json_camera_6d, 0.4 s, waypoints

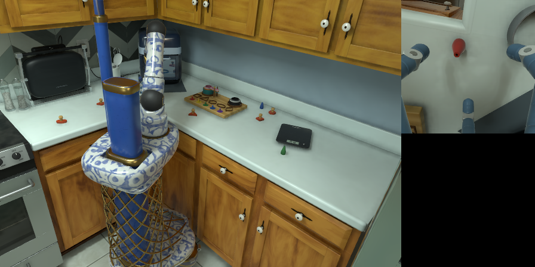R -305 -258 1866, -3 87 49, -42 -46 78, 106, tips 0 -61 147, 53 31 147, -53 31 147. Base. Camera 795, 4 -87 -50
{"arm": {"position": [-0.305, -0.258, 1.866], "rotation": [-0.908, 0.183, -0.376, -0.418, -0.461, 0.783], "gripper": 0.106, "thumb": [0.000, -0.061, 0.147], "index": [0.053, 0.031, 0.147], "middle": [-0.053, 0.031, 0.147]}, "base": [0.000, 0.000, 0.000]}

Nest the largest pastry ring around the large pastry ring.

{"arm": {"position": [-0.404, -0.255, 1.876], "rotation": [-0.908, 0.180, -0.379, -0.418, -0.464, 0.781], "gripper": 0.107, "thumb": [0.000, -0.061, 0.147], "index": [0.053, 0.031, 0.147], "middle": [-0.053, 0.031, 0.147]}, "base": [0.000, 0.000, 0.001]}
